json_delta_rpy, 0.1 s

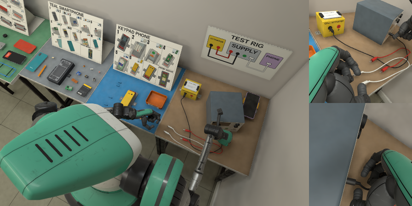R 426 -379 836, 23 21 -95, 13 -97 -19, 13, tips 17 27 107, 17 67 108, 7 43 74, -10 41 66, -21 39 59. L 316 -47 918, -29 -68 -67, -93 36 3, 7, tips 17 -31 106, 18 -63 107, 6 -43 73, -10 -40 65, -21 -39 59. Base. Camera -40 -230 1988, 40 20 -89, 38 -92 -4

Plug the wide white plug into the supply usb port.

{"left": {"position": {"x": 2.0, "y": -2.3, "z": -7.5}, "rotation": {"roll": 1.8, "pitch": -0.9, "yaw": 0.5}, "grip": 0.10}}
